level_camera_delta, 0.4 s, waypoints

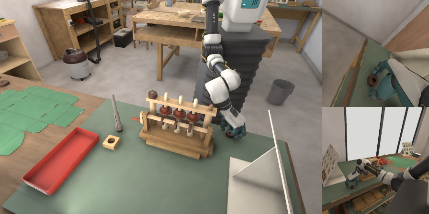R 312 568 507, 0 100 0, 81 0 -58, 45, tips 15 17 124, 24 76 125, 7 77 126, -9 40 66, -21 39 59. Base. Camera 607, 0 65 76, 100 -1 0

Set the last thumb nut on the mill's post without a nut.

R500507499500500500483t500508500i500490500m500490500r500500500l500500500 B500500500
